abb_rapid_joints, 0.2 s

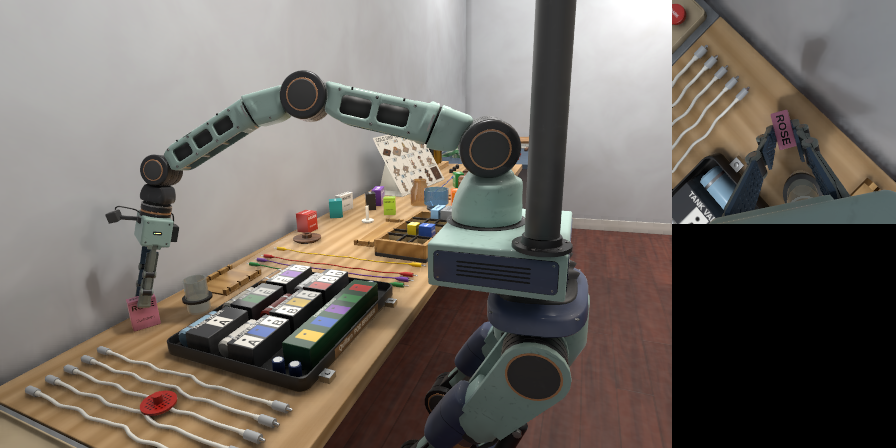R joints -15 66 9 51 3 49 -43, 711 286 835, 17 25 -95, 85 -52 1, 27. Torso joints 344. Base. Camera -123 894 1235, 46 -84 -28, -88 -46 -7
MoveAbsJ [-14.8,66.5,9.4,51.3,3.2,48.7,-43.1], vmax, fine, tool0;
g_MoveTo 27.1;
Set_torso [343.8];
Set_base [0.0,0.0,0.0];

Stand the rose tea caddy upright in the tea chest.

MoveAbsJ [-14.8,65.1,9.4,51.6,3.1,49.8,-42.9], vmax, fine, tool0;
g_MoveTo 21.3;
